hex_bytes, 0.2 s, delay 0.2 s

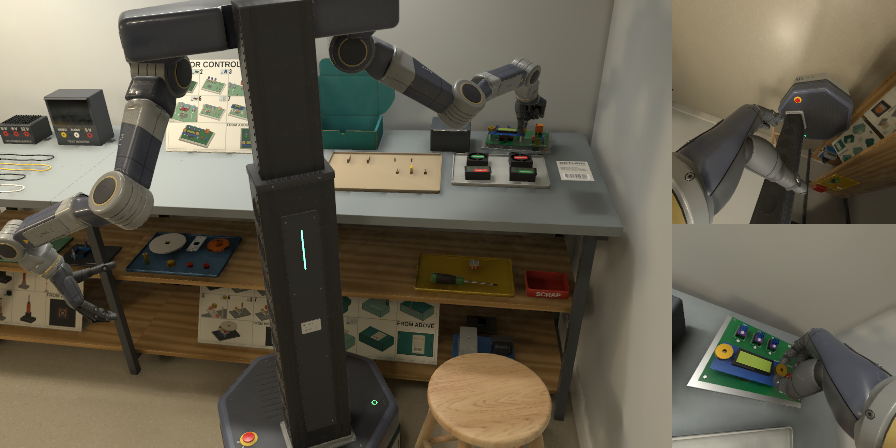R 526 680 1709, 0 100 3, 51 -2 86, 7, tips 15 32 124, 16 64 125, 7 45 70, -10 42 61, -21 41 56. L -576 797 1131, 77 38 52, 7 -85 52, 96, tips 15 12 123, 21 -106 124, 4 -106 125, -13 -107 122, -28 -104 102. Base. Camera 1545, -3 50 87, 100 6 0

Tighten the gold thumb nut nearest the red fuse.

800800800800800800DBC7EE8037FA8008008008008018188017FA81E800800800800800800800800800000800800800800800800800800800800800800800800800800800800
